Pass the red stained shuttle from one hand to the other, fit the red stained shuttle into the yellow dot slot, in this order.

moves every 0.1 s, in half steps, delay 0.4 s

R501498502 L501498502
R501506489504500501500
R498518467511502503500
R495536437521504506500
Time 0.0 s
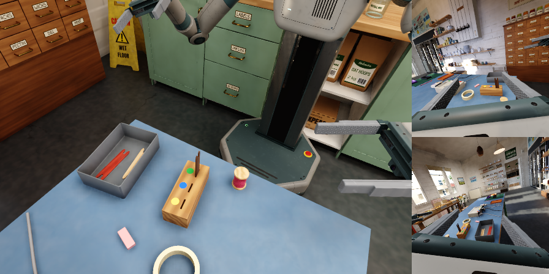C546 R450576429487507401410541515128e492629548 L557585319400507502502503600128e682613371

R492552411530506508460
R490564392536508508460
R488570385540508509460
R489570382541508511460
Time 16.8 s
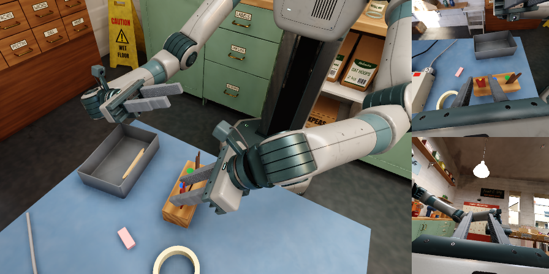C546 R485583356583458463460500409046e481604448 L489623321436573522532500595044e604582351

L534392494e515446474
L529408493
L522430496
L514458498
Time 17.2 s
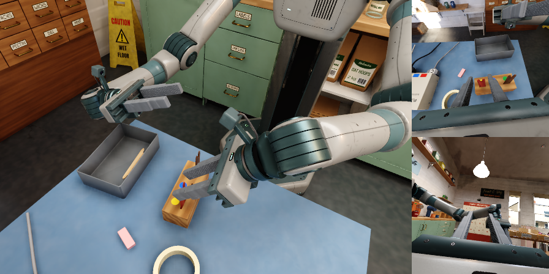C546 R485583356583458463460500409046e481604448 L491613320435573521532500595044e607579349

hold
hold
L501496504
hold
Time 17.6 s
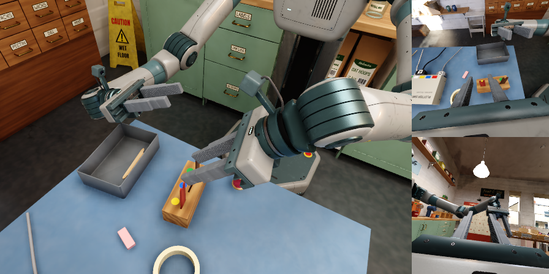C546 R485583356583458463460500409046e481604448 L496598318435573521532500595044e611572345

hold
hold
hold
hold
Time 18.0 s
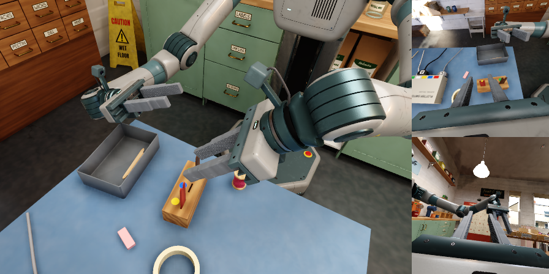C546 R485583356583458463460500409046e481604448 L497595318436573522532500595044e611570345

hold
hold
hold
hold
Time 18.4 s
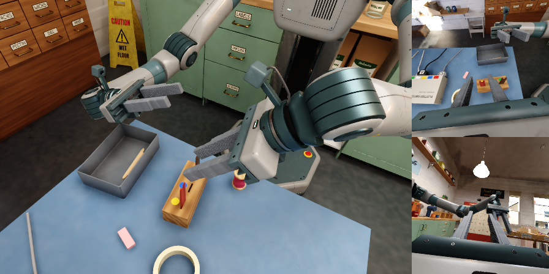C546 R485583356583458463460500409046e481604448 L496595318435573522532500595044e611570345

hold
hold
hold
hold
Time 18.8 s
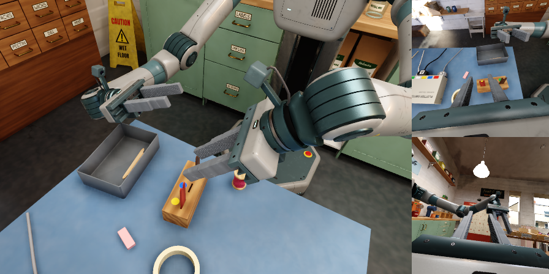C546 R485583356583458463460500409046e481604448 L496595318435573522532500595044e611570345

done
